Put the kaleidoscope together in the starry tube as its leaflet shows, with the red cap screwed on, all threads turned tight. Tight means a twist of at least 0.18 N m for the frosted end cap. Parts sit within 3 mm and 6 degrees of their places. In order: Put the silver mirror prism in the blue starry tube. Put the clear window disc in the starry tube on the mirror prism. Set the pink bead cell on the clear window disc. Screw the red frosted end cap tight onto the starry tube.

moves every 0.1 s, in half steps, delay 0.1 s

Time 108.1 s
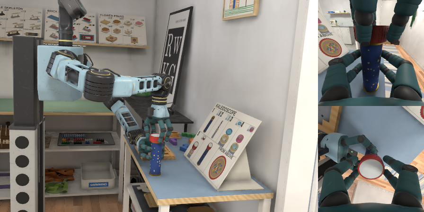C509 R502586577500600500567500426057t519463630i519537631m481538631r481462631e453531519 L502602577542503409409500458036t518526630i519474631m481474631r481526630e442569686

hold
R498496502 Lt500485496i500528489m500528489r500474490
R498482502 Lt500495499i500510498m500510498r500491498
R496466502 Lt500501500i500499500m500499500r500501500
R492448500 Lt500503500i500497500m500497500r500503500
R482434500 Lt500504500i500495500m500495500r500504500
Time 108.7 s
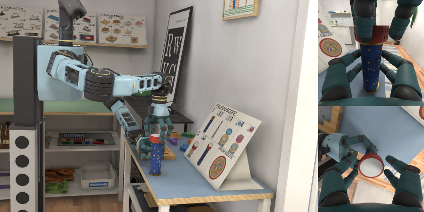C509 R502584577500600500567500426063t519461631i519540631m481539631r481460631e453530519 L502602577542503409409500458038t518527630i519473631m481473631r481527630e442569686

R468428499 Lt500513500i500486500m500486500r500513500
R456430499 L496496504t500513500m500488500r500513500
R456442499 L492496516t500508501i500491500m500491500r500509501
R462456499 L483496532m500497500
R476474500 L477496548
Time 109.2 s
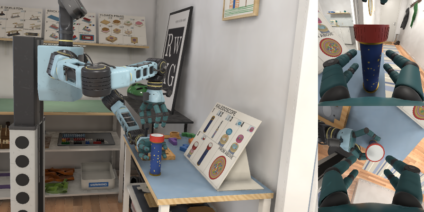C509 R496570576500600500567500426063t519461631i519540631m481539631r481460631e450526516 L502602578542504409409500458064t518541631i519460631m481461631r481540631e441569687

L473494560
L469488568
L469482570
L471480560
L477482546
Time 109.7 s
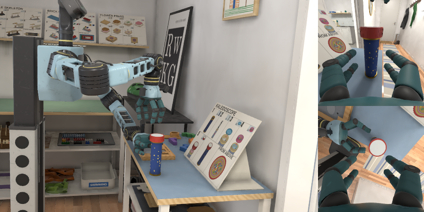C509 R494567576500600500567500426063t519461631i519540631m481539631r481460631e449525515 L496601590543504410410500457064t518540632i519460631m481460631r481541631e437571701

L486488528
hold
hold
hold
hold
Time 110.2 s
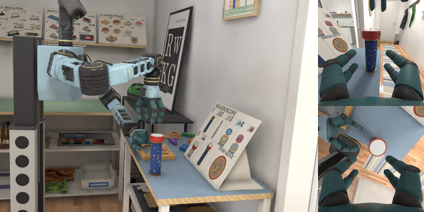C509 R494567576500600500567500426063t519461631i519540631m481539631r481460631e449525515 L494599595542504409409500458064t518540632i519460631m481460631r481541631e435571708

hold
hold
hold
hold
hold
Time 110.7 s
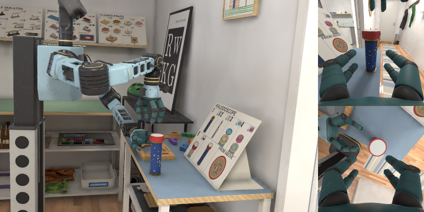C509 R494567576500600500567500426063t519461631i519540631m481539631r481460631e449525516 L494599595542504409409500458064t518540632i519460631m481460631r481541631e435571708

hold
hold
hold
hold
hold
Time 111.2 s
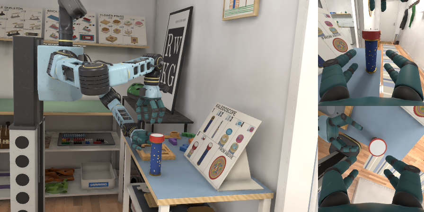C509 R494567576500600500567500426063t519461631i519540631m481539631r481460631e449525516 L494599595542504409409500458064t518540632i519460631m481460631r481541631e435571708

done
